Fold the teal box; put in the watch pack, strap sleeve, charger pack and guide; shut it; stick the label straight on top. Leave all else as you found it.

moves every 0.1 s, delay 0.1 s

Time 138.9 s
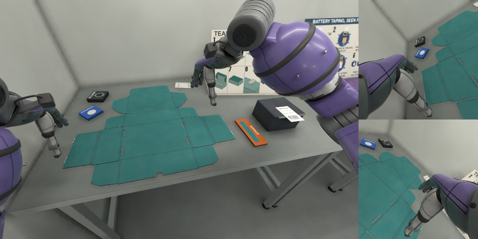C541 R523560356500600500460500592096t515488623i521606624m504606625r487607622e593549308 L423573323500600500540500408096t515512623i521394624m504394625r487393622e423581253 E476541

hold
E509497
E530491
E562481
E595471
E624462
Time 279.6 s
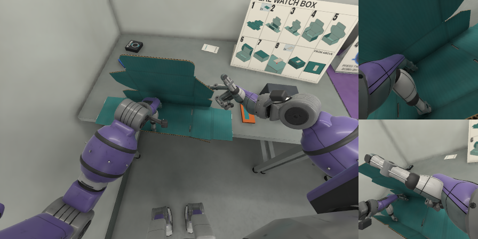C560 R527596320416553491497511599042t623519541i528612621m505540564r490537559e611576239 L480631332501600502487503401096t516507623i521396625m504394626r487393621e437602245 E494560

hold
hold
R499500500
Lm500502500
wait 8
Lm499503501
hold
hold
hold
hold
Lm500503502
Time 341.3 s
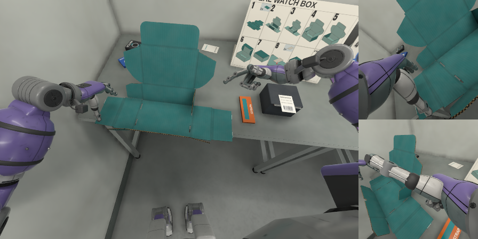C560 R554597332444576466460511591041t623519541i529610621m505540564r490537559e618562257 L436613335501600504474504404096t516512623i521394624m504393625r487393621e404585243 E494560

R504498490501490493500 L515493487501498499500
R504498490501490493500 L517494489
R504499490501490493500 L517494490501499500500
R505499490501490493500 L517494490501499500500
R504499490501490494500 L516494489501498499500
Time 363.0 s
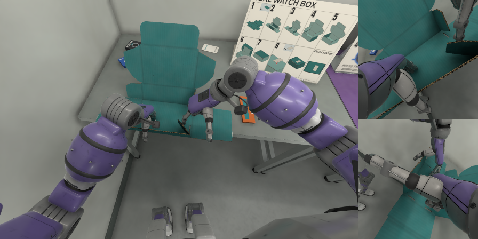C560 R525617321517599498402517511041t623519541i529610621m505540564r490537559e596578277 L475628319497598482485482403096t516509623i521394624m504394626r487393621e432600246 E494560

R523497498 Lt500501500
R523497494
R522499491500502501500 L499505500
R521500489500506505500
R520502488501508509500
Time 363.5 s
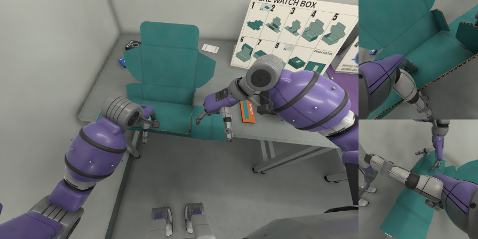C560 R538615318515599498402515513041t623519541i529610621m505540564r490537559e609571267 L475628318497598481485481403096t515514623i521394624m504393625r487393621e432600246 E494560

R520503487502509510500
R520503487502510510500 Lt500498500
R520502487502509510500 Lt500498501
R518505487503509510500e521469471
R513510487504509510500
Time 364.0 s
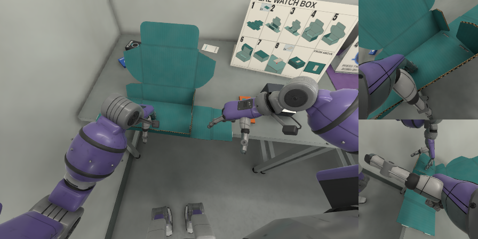C560 R548616311497600501405496530041t623519541i529610621m505540564r490537559e622556249 L475628319497598481485481403096t515512623i521394624m504394625r487393621e432600246 E494560

R509514487505509510500
R508513487506509510500 Lm500496499
R508514486506509510500
R508515486506510510500
R510515485505510510500
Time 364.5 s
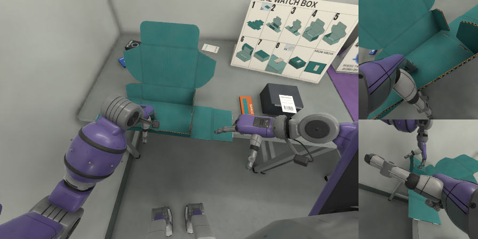C560 R552622303479597513413475544041t623519541i529610621m505540564r490537559e626548236 L475627318497598481485481403096t515512623i521394624m504393625r487393621e432600246 E494560

R511515485505510510500 Lm499496500
R510514485506510510500
R509514486506509509500
R508514487506509509500 L500505500
R508514488506509510500 Lm499497501
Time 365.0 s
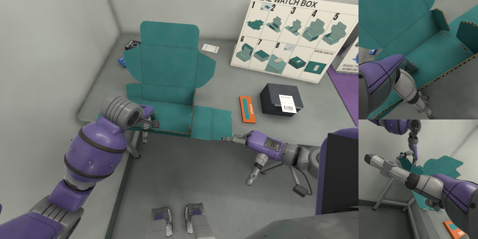C560 R557629296467590527428457554041t623519541i529610621m505540564r490537559e613564210 L475627318497598481485481403096t515512623i521394624m504393625r487393621e432600246 E494560

R507517489506509510500 Lt500499500
R504522492506509508500e460524480
R502526495507508506500
R501527495507508506500
R501527495506508506500 Lt500501500
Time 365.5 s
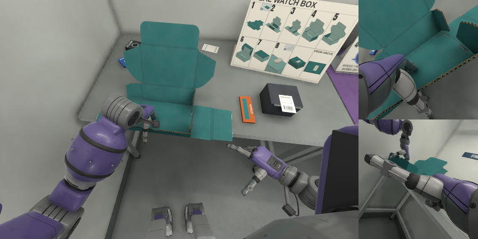C560 R559640292458579546447438558041t623519541i529610621m505540564r490537559e586581196 L475628319497598481485481403096t515511623i521394624m504394626r487393621e432600246 E494560

R501527495506508506500
R500524499505506505500
R499518504503503502500
R499513509 Lm500496499
R498512510e502506512
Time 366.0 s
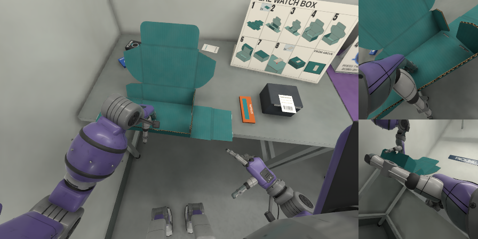C560 R559651292458570557458429556041t623519541i529610621m505540564r490537559e574590200 L475627319497598481485481403096t515513623i521394624m504394626r487393621e432600246 E494560

R496510512499500500500
R494505516 Lt500498501
R492501519
R491499521
R493499519
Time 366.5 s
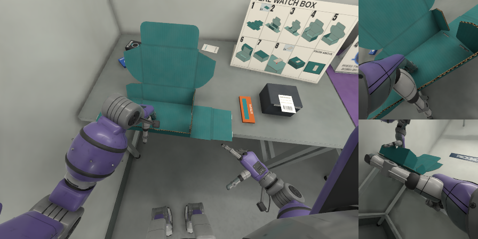C560 R557655299458571557458429557041t623519541i529610621m505540564r490537559e575593205 L475628319497598481485481403096t515514623i521394624m504393625r487393621e432600246 E494560

R496500510 Lt500497501
Lm500497501
hold
Lt500498501
hold
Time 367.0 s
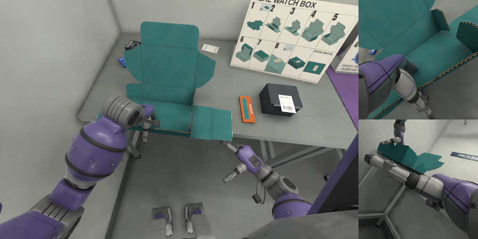C560 R555655304458571557458429557041t623519541i529610621m505540564r490537559e574594208 L475628319497598481485481403096t515511623i521394624m504394626r487393621e432600246 E494560

hold
R501496500 L499505500
R501492500
R501490501 Lm500497499
R501489502 Lt501499500
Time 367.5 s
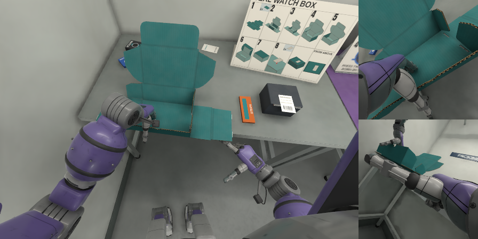C560 R555652304458571556458429557041t623519541i529610621m505540564r490537559e575593207 L475628319497598481485481403096t515512623i521394624m504394626r487393621e432600246 E494560

R501488502
R502487503500499500500e510494497
R502486503501498500500 Lt500501500
R501487503501497500500 Lt499501500m499496500
R501488504500497500500 L500505499t499501500
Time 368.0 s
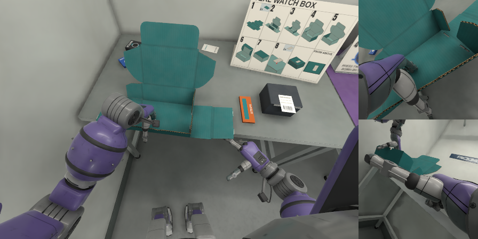C560 R556646305457571556456429556041t623519541i529610622m505540564r490537559e579591205 L474628319496598481485481403096t516512623i521394624m504394625r487393621e432600246 E494560

R500488505499496500500
R500489506499495500500
R500489506499495500500
R500490506499496499500
R500489506499496499500
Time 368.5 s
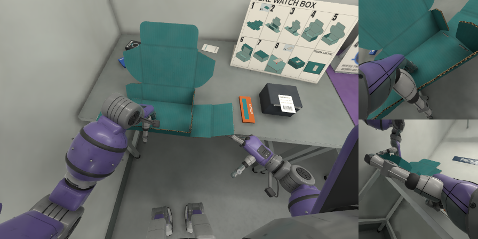C560 R556640307453571552452430553041t623519541i529609622m505540564r490537559e585589207 L475628319496598481485481403096t515513623i521394624m504393625r487393621e432600246 E494560

R499489507500495500500
R499489508500494500500e517495511
R498489509499494499500 Lt500498501
R498488508499494499500 Lm500497501
R498488508499494500500
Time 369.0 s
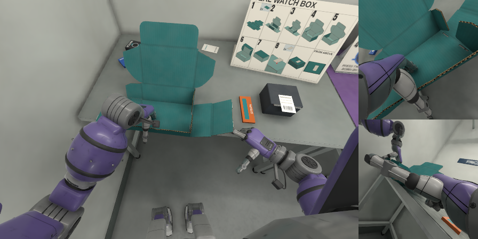C560 R555634310449573547446431549041t623519541i529609622m505540564r490537559e593586211 L475628319497598481485481403096t515513623i521394624m504393625r487393621e432600246 E494560

R498489507499494500500
R496489508500493499500
R494488508500493499500
R494488507499494499500 Lt499500500
R495489507499494499500
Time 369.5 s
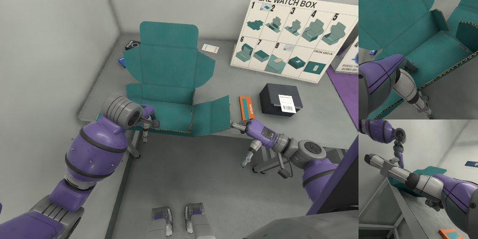C560 R553627314445574539439433542040t623519541i529608622m505540564r490537559e600583219 L475628319496598481485481403096t515511623i521394624m504394626r487393621e432600246 E494560

R495489507499494499500 Lt499500500
R495489507499494499500
R496493504499496499500
R498497502 Lm500497499
R500500501 Lt500499500
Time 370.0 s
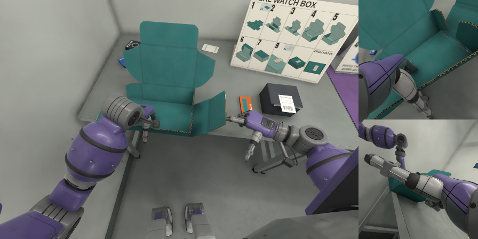C560 R551622316443576532434435537040t623519541i529608622m505540564r490537559e604581225 L475628319496598481485481403096t515512623i521394624m504394626r487393621e432600246 E494560

hold
Lt501500500
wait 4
Lt500499500m500498501
hold
R498498502500499500500 Lt500498500
R494494505499497500500 Lt500499500
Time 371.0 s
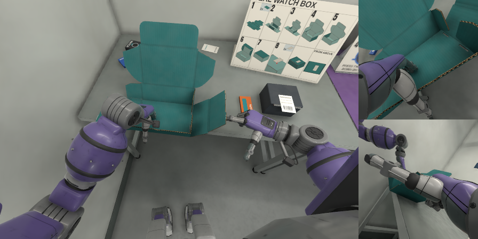C560 R551622316443576533434435537040t623519541i529608622m505540564r490537559e604581225 L475628319496598481485481403096t515512623i521394624m504394625r487393621e432600246 E494560

R492491507499495499500 Lt500501500
R491490508500494498500
R491491507499493499500
R491490507499493499500
R491491507499494499500e506494517
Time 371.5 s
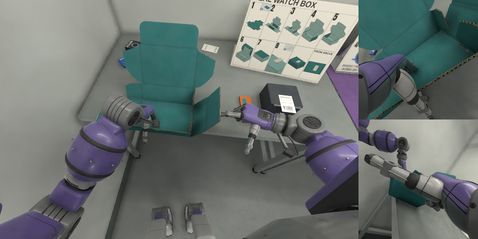C560 R547617319441577525429436531040t623519541i529608622m505540564r490537559e608580234 L475628319496598482485481403096t515513623i521394624m504394625r487393621e432600246 E494560

R490492506499495498500
R490493506500495498500 Lt500499500
R489493506500494499500
R489492507499494499500
R489492507499495499500
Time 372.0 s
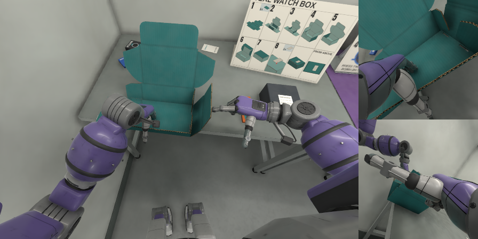C560 R541614322441579518425438523040t623519541i529608622m505540564r490537559e609578243 L475628319496598482485481403096t515512623i521394624m504394625r487393621e432600246 E494560

R489494506500495498500
R488495506500495498500
R488496506499496499500 Lm500497500
R487497506500496499500
R487497505500495498500
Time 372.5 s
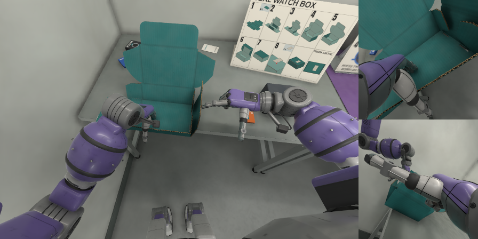C560 R535611325442581512421441517040t623519541i529609622m505540564r490537559e608579251 L475628319496598482485481403096t515512623i521394624m504394625r487393621e432600246 E494560

R487496505500495498500
R489496505499496499500
R494498503
R498500501500500500500
hold
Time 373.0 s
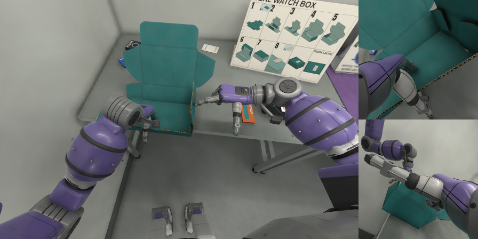C560 R530609327443582508419443512041t623519541i529609622m505540564r490537559e606579256 L475628319496598482485481403096t515512623i521394624m504394625r487393621e432600246 E494560

hold
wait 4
Lm499497500
Rt499496507i499501500m500500501
Rt486483535i497500501m500499517r500498507
Rt463474558i496498502m500516546r499502535
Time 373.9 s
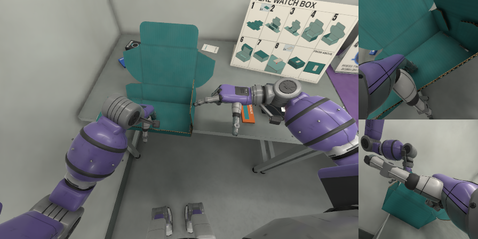C560 R530609327443582509419442512046t621513551i528609622m505539567r490537560e606580256 L475628319497598482485481403096t515512623i521394624m504394625r487393621e432600246 E494560

Rt435473565i494496502m499544557r498530559
Rt410484549i496497501m499564543r497567554
Ri497498501m499553518r498567529
Ri498500500 Lm500497500
Ri498500500m500511499r500516497
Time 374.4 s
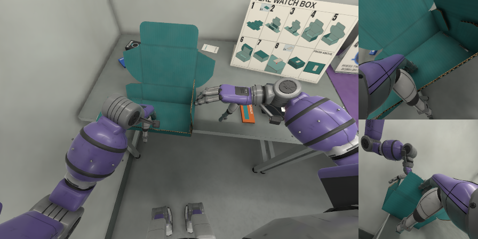C560 R530609327443582509419442512096t527487622i522606624m504600626r487598624e606580256 L475628319497598482485481403096t515512623i521394624m504394625r487393621e432600246 E494560

Rt491501501
Ri499502499
Ri500503499r500501500 Lm500497501
Rm500503500
Ri501503499
